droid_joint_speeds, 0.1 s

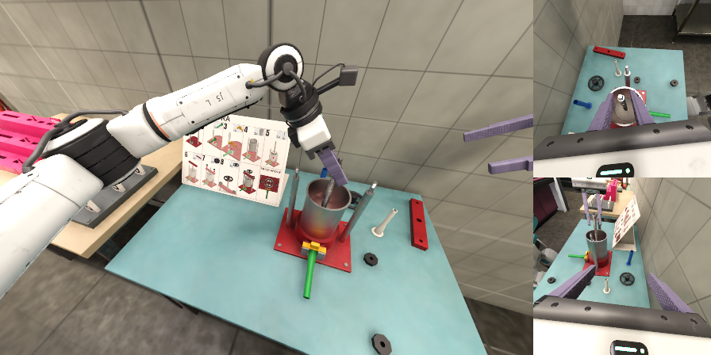R joints 107 67 -104 39 -32 101 -90, 506 -483 330, 28 77 -57, 94 -34 0, 122. L joints 88 6 -72 79 -84 74 -19, 468 -157 285, -1 -57 -82, -100 2 0, 38. Torso joints 347. Base. Camera 153 2 562, 73 2 -68, 3 -100 0

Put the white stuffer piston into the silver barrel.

[0.00, 0.00, 0.00, 0.01, 0.00, 0.00, 0.00, 0.05, -0.02, 0.03, 0.01, 0.02, 0.01, -0.03, -0.01, 0.65, 0.001, 0.000, 0.000, 0.00]
